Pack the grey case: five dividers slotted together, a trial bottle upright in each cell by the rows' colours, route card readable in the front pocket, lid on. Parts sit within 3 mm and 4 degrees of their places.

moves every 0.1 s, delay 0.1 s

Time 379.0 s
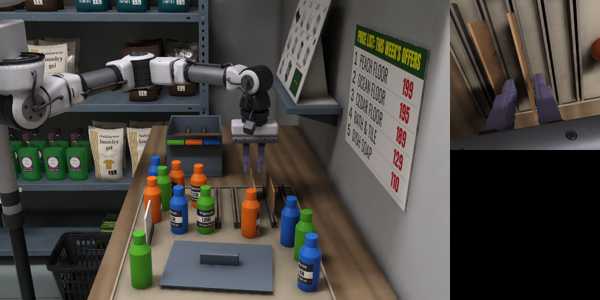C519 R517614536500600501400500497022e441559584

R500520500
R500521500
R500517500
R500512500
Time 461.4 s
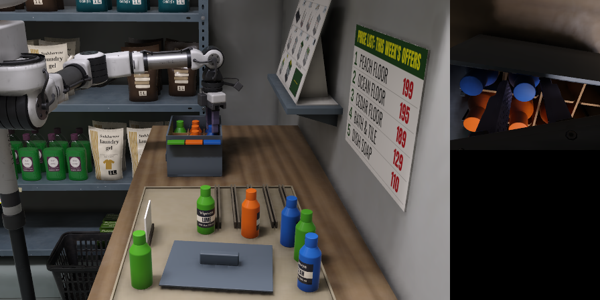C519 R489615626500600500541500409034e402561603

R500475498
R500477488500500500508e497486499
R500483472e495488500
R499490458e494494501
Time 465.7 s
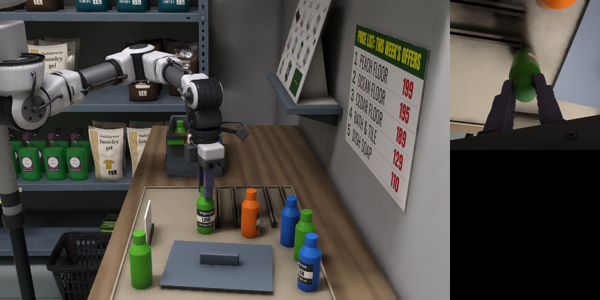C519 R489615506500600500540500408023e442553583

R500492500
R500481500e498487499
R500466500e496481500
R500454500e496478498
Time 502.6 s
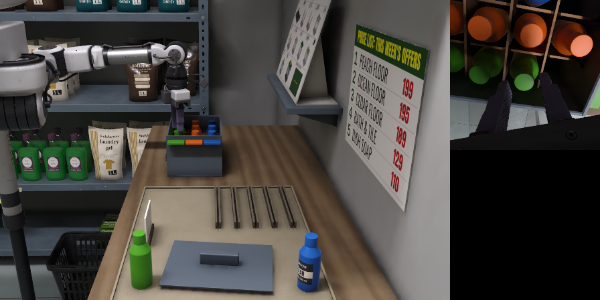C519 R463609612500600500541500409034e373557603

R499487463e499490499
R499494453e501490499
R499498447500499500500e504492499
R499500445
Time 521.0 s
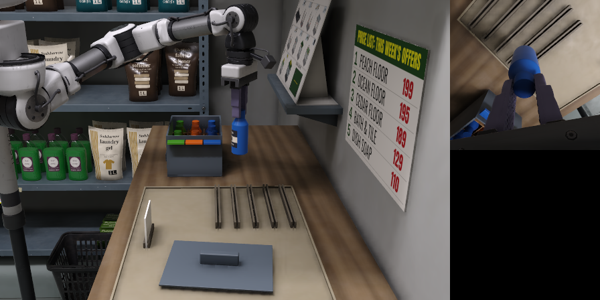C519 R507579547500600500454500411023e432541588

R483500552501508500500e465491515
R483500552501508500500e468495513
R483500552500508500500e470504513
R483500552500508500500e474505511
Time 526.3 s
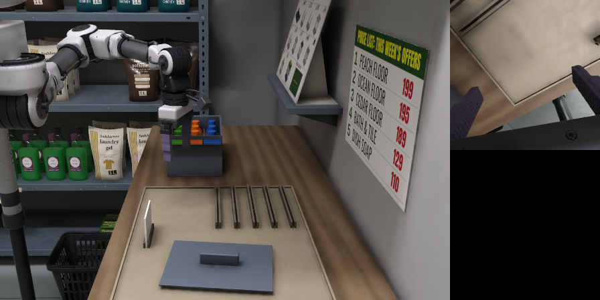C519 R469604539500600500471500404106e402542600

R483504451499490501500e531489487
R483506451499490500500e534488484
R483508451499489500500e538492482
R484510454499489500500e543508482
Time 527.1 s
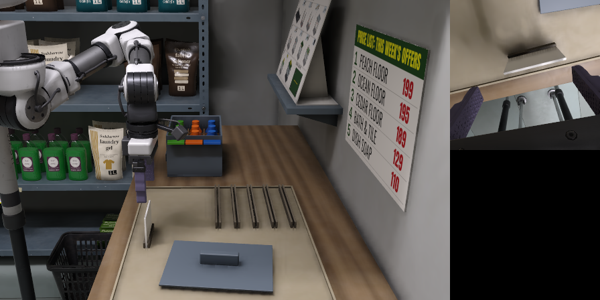C519 R455612499500600501501501400106e434539585

hold
R500501500500500500500
hold
hold
R501507501
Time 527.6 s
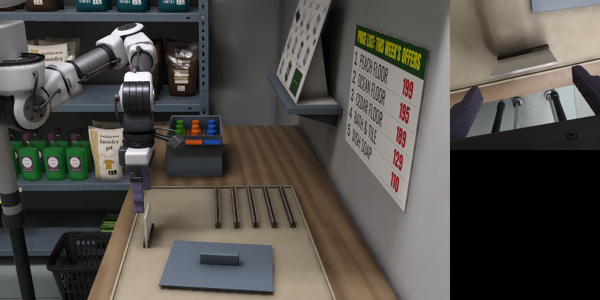C519 R454615497500600500503500400106e436540584

R501515501
R500521500
R500522500500499500500
R500519500
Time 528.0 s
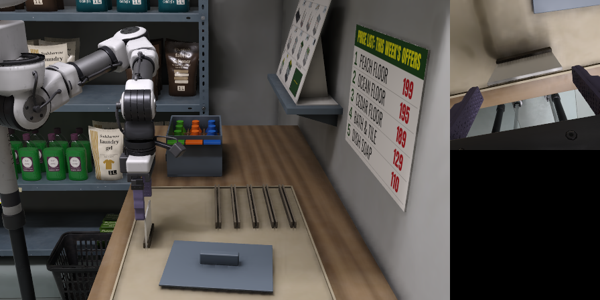C519 R454621497500600500502500400106e438543584

R500513500e504503497
R500507500
hold
hold
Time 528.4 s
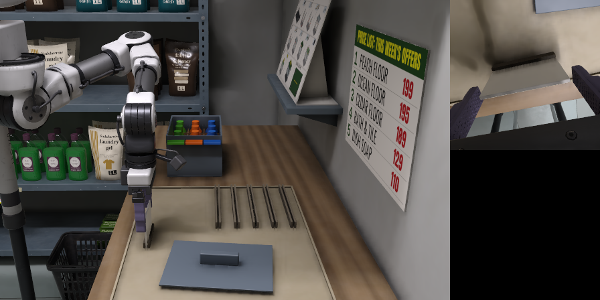C519 R454627497500600500503500400106e440545583

R500499500500500500495
hold
hold
hold
R500500500500500500495
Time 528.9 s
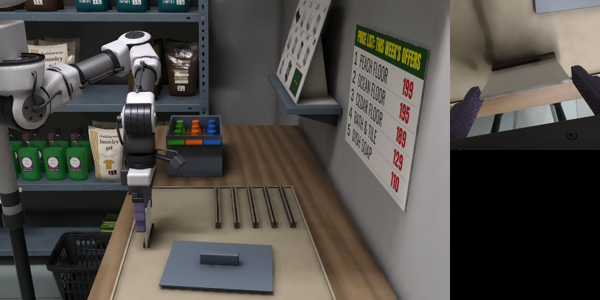C519 R454627497500600500503500400101e440545583

hold
R500500500500500500495
hold
R500500500500500500495
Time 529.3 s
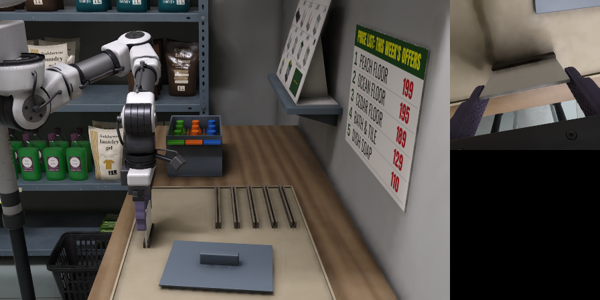C519 R454627497500600500503500400091e440545583

hold
R500499500
R500493500
R500486501500500500495
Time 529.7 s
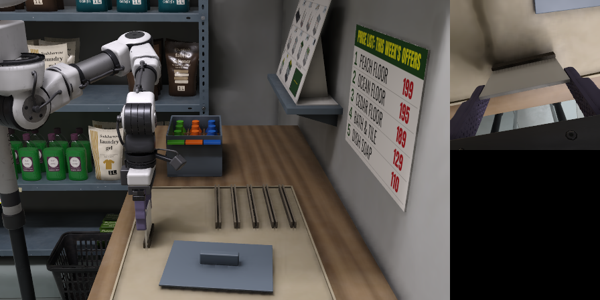C519 R454626497500600500503500400090e440545583

R500478500
R500472500
R500472502
R499476507
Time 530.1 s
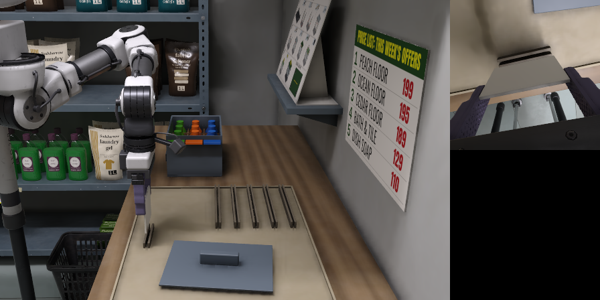C519 R454616497500600500503500400090e437541584

R496483521e472493516
R493490537e455499525
R493495548e442506530
R494497552
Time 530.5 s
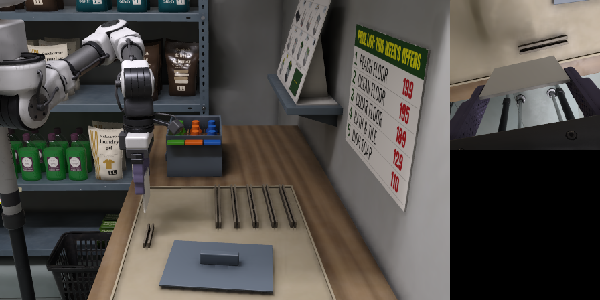C519 R452609509500600500503500400090e424539591

R494499554
R493500554
R493501554e437511510
R495501555e442509504
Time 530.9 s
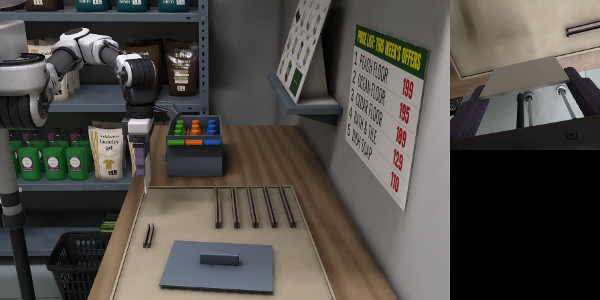C519 R449609532500600499503499400090e395545602

R496500555e448509500
R497500555
R498500555
R499500554
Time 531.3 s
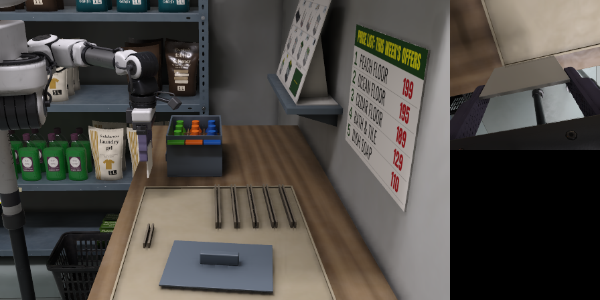C519 R447609556500600499503499400090e371550602

R501500555e477504495
R502501555e481503496
R502501555e488504497
R503500554e493503498
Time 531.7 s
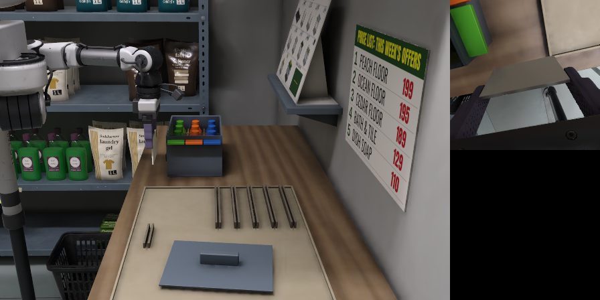C519 R447609580500600499503499400090e360553600

R504500554e499504500
R505501554e501502501
R506502553
R506502549
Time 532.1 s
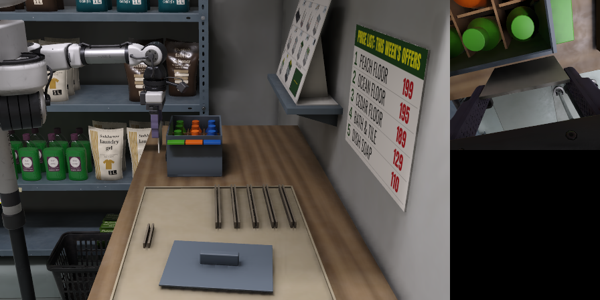C519 R448609604500600499503499400090e358555600

R505502537
R504503523
R503502511
hold
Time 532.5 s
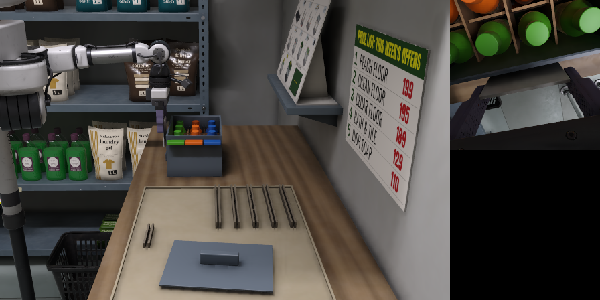C519 R450610618500600500503500400090e362557601

R501499500501500500500
hold
R500500499
R502504499502500499500
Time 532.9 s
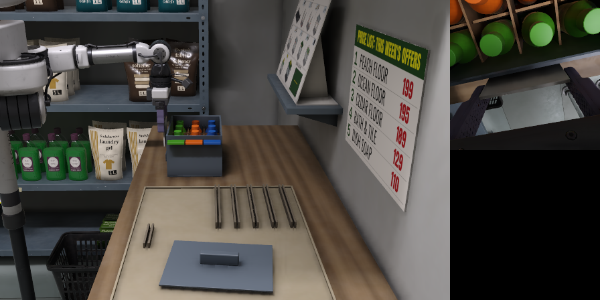C519 R450610619500600501503501400090e362557601

R504507498503500498500e496499499
R505509498505500497500e496500499
R505509498505500497500
R503508498503500498500
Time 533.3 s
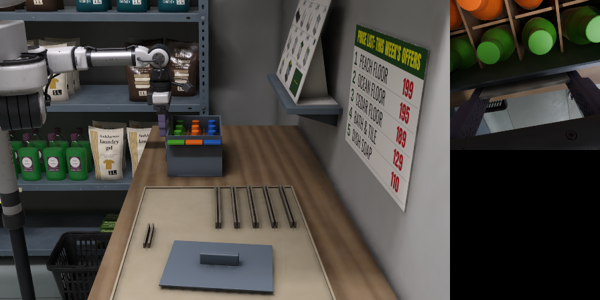C519 R452613618503600506503506400090e361557601

R501507499
R501507500
R501507500
R500506500499500499500
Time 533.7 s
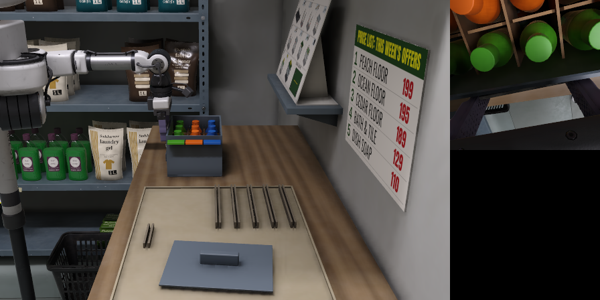C519 R452617618504600508503508400090e361559601

R500506500497500500500
R500505501496500500500
R500504502497500500500
R500505502497500500500
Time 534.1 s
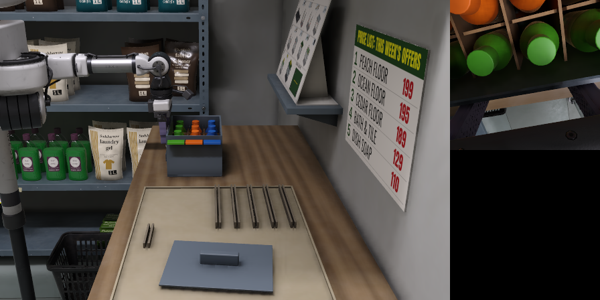C519 R452619618504600504503504400090e361561601

R500506501497500501500
hold
hold
hold
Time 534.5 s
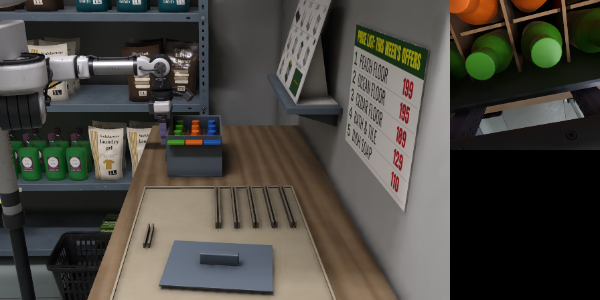C519 R452621618503600501503501400090e362563602

R500500500500500500511
hold
hold
hold
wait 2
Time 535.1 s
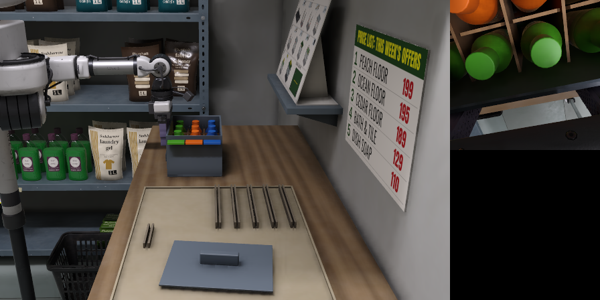C519 R452621618503600501503501400101e362563602

R500496500
R500489500
R500478500e499486499
R500465500e501481499
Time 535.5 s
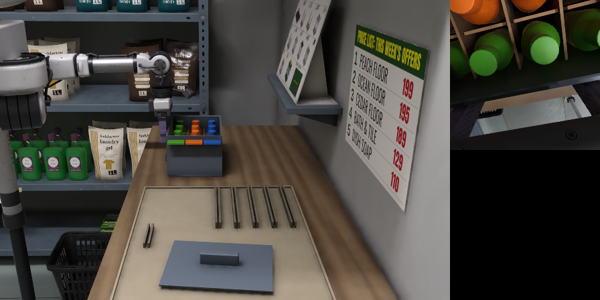C519 R452617618503600501503501400101e362562602

R501459496500500500495e503480499
R504462487e504481499
R508472473500501500500e506483499
R512484459e509487500
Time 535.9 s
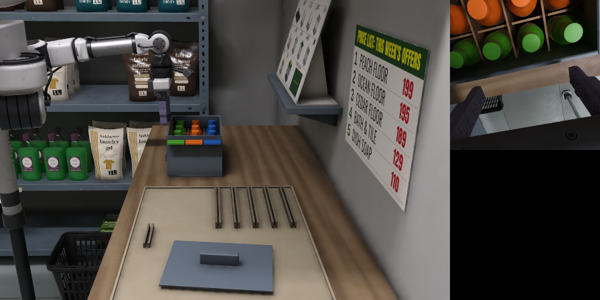C519 R453601615504600501503501400096e363554601

R515494450500501501495e513492502
R515499447e517495503
R515501446499501500495e520494502
R516501446499502500500
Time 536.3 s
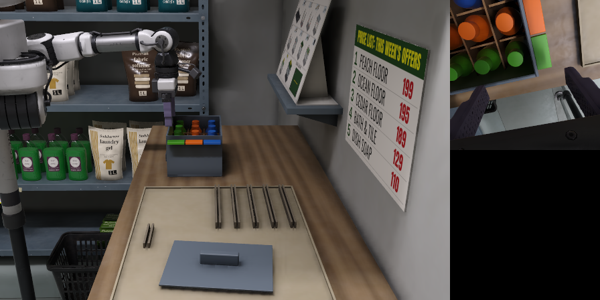C519 R460598593503600501502501400086e368549602

R516500447499502500495
R515500447e532494501
R515500446499501501495e535491500
R515500446e539491498
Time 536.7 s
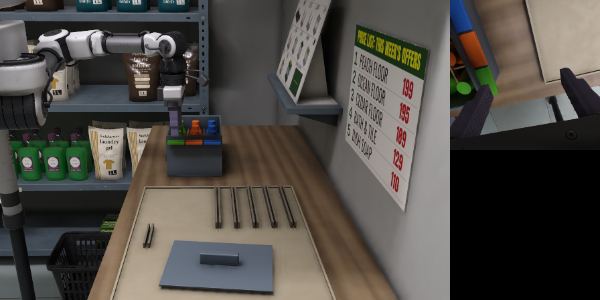C519 R467598569503600501500501400076e380547602

R516501447500501500495e542491495
R516501447500502500500e544491493
R516501446499502500495e546492490
R515502446e548492486
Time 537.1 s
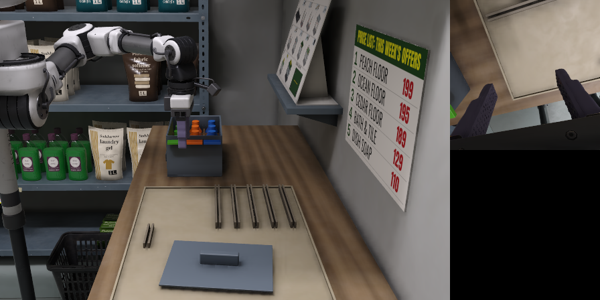C519 R474599546502600501498501400066e399542600

R515503447500501500495e549493483
R515503447e550494479
R516504447499501501495e549496476
R516505447499502501500e548497472
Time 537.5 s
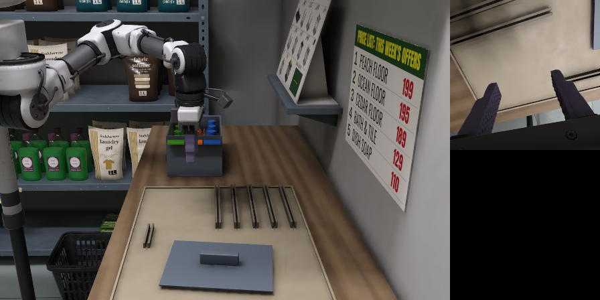C519 R481600522501600501496501400056e420539593

R515506447500502500495e547499469
R515508447e545500466
R515510447499501500495e542502463
R515512448e539505461
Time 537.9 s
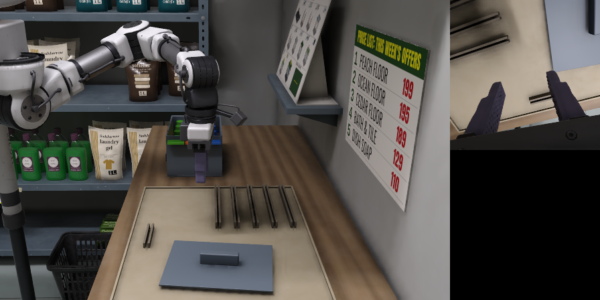C519 R488603499500600501494501400046e441538579

R515515449500501500495e537508460
R515520450500501500500e534511460
R513526455499501500495e529515462
R511533463e524519466
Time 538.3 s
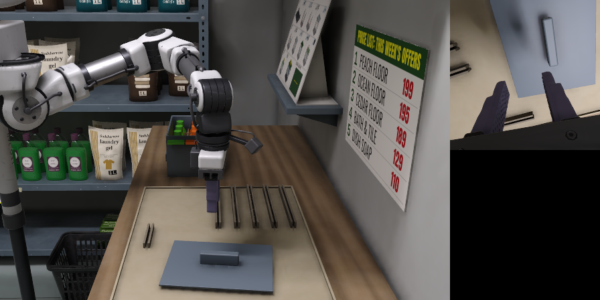C519 R494611477500600501493501400036e458541561

R507533474500501499500e517518476
R504527487e509514488
R502517496
R500507500
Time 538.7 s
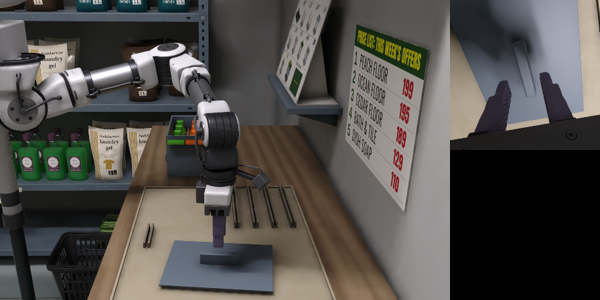C519 R497624468500600501492501400036e466548550

hold
R500500500
hold
R500504500
R500510500
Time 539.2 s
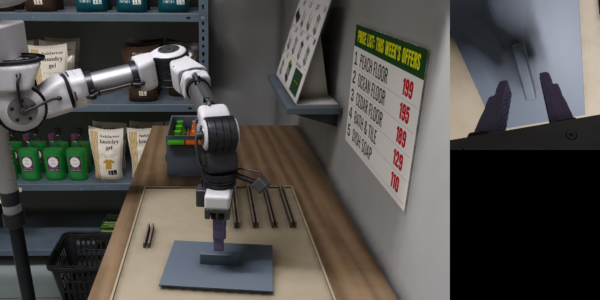C519 R497625467501600500492500400036e466549550

R500516500
R500520500500500501500
R500519500
R500515500e501506500
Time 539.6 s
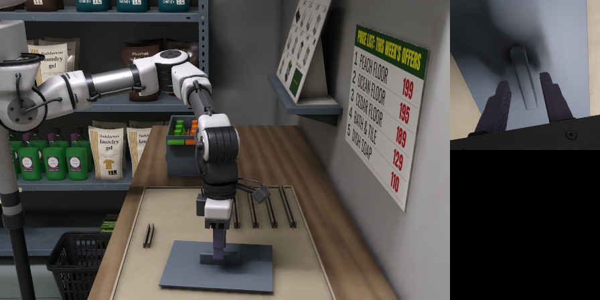C519 R497631467500600501492500400036e467553550

R500510500e500502501
hold
hold
R500499500500500500464
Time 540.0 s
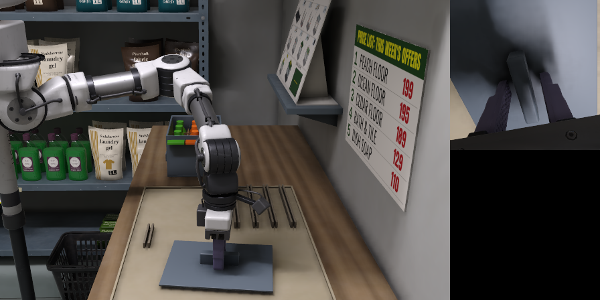C519 R497636467500600500492500400036e467555549

hold
hold
hold
hold
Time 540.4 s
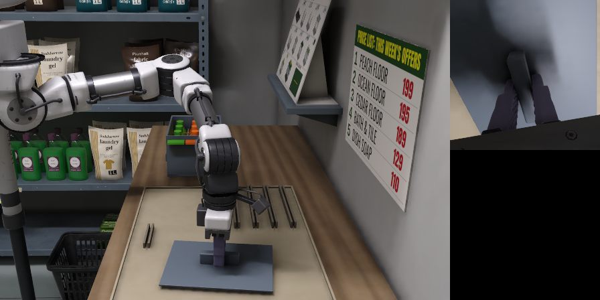C519 R497635467500600500492500400016e467555549

hold
R500499500
R500492500
R500482500
R500467500
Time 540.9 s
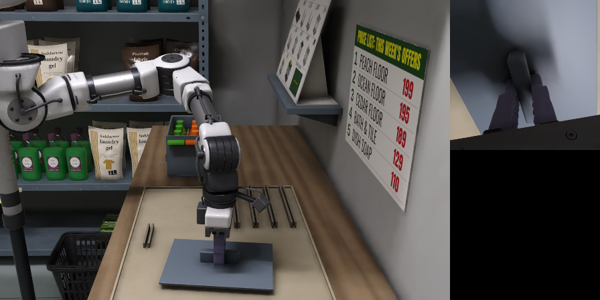C519 R497633467499600500492500400016e467555550

R500455501e494476504
R500449502500501500500e493472503
R499449506500502500500e491474506
R498455518500505500500e486479517
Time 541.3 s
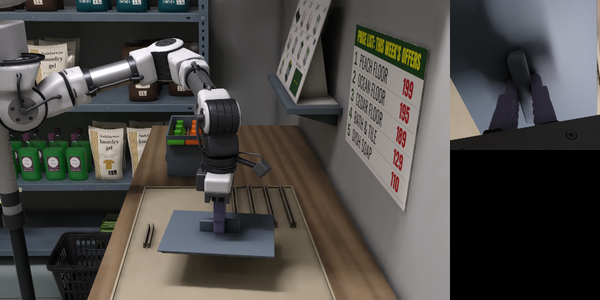C519 R497614468500600500491500400016e465546551

R496465532500508500500e481485527
R494478544500512500500e476492536
R493489550500514500500e473499539
R494496553500514500500e470503540
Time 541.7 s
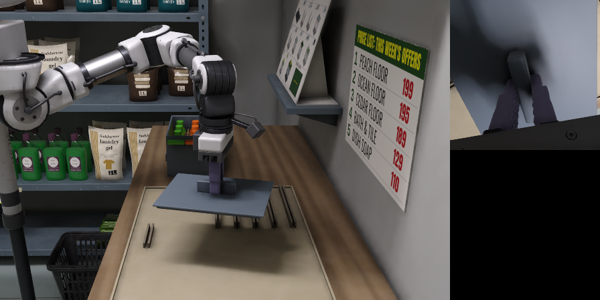C519 R495601483500600500476500403016e457539562

R493499553500514500500e469507538
R493500553500514500500e467508536
R493500553501514500500e466507533
R493500553501515500500e465508530
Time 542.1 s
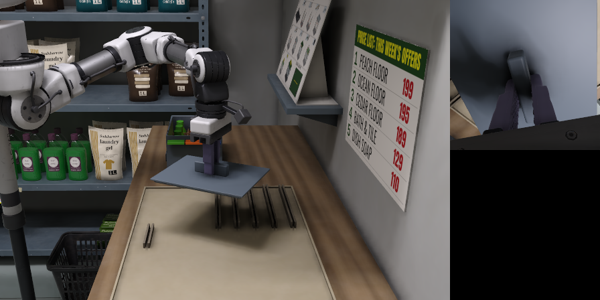C519 R492600507500600500456500410016e443542579

R493500553500515500500e464509527
R493500553500514501500e463509525
R493499553501514500500e464508521
R494499553501515500500e464508519
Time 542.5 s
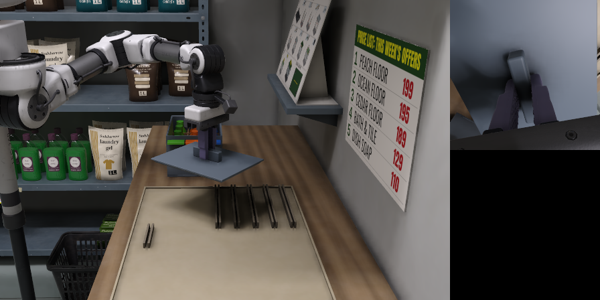C519 R488600530500600500437500422016e426546592

R493499553500515500500e463509517
R493500553500515500500e465509514
R493500553501514500500e468508511
R493499553501514500500e470507509
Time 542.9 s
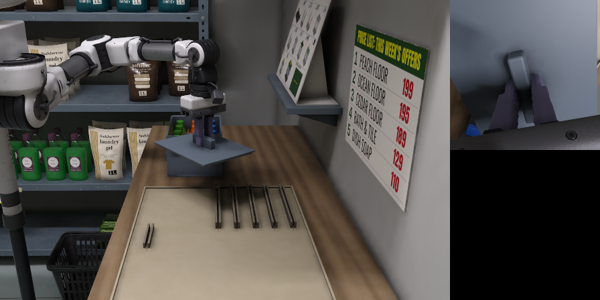C519 R485600553500600500421500439016e410550599

R493499553500515500500e473507507
R493500553500515500500e474508506
R493500553500515500500e478506504
R493500553501515500500e480504503
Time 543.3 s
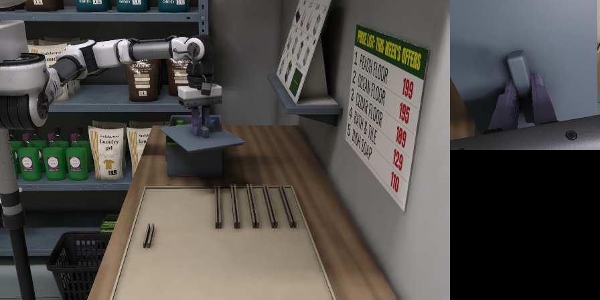C519 R482601576500600500410500457016e398553603

R493500553501514500500e484503502
R493500553500514500500e485505502
R493500552500515500500e489503501
R494501551501514500500e494504501
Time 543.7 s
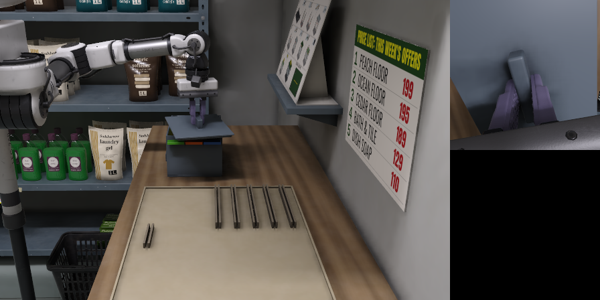C519 R479601600500600500402500478016e390556604

R494501547501513500500e495502500
R495501535501510500500
R497501523501506500500
R499500511500503500500
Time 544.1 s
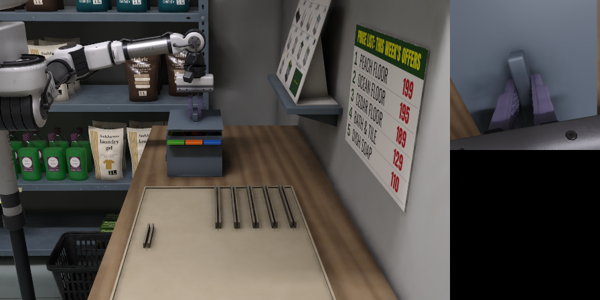C519 R476601618500600500400500495016e388557604

hold
hold
hold
R500504499
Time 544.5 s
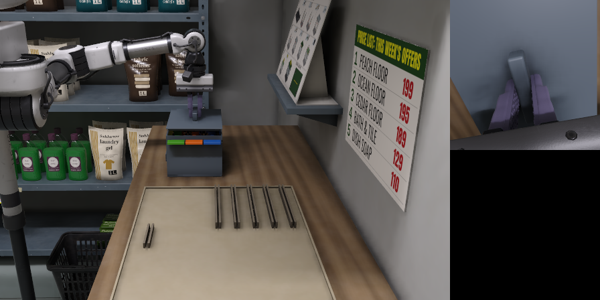C519 R476602619500600500400500497016e388557604

R500508499501500499500
R500510499
R500509500500500500500
R500508500
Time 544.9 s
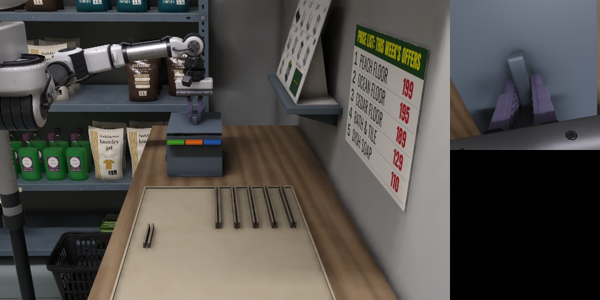C519 R476605619500600501400500497016e388559604

R500506500
R500502500
R500500500
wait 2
R500500500500500500515
hold
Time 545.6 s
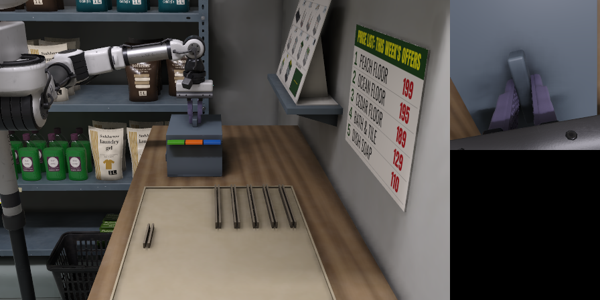C519 R476607619500600501400500497016e388560604

hold
hold
hold
hold
R500497500
